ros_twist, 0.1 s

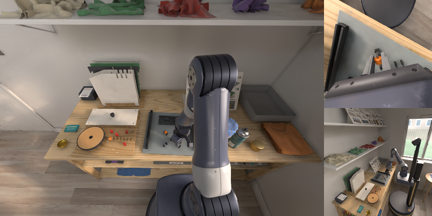R 369 48 57, -1 0 -100, -67 75 0, 20. Base. Head 0 49. Camera 19 154 786, 66 0 -75, 0 -100 0

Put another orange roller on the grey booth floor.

twist: {linear: {x: -0.018, y: -0.020, z: -0.051}, angular: {x: 0.00, y: 0.00, z: 0.00}}
gripper: {position: 0.010}
cmd_vel: {linear: {x: 0.000, y: 0.000}, angular: {z: 0.00}}
head: {pan: 0.00, tilt: 0.00}
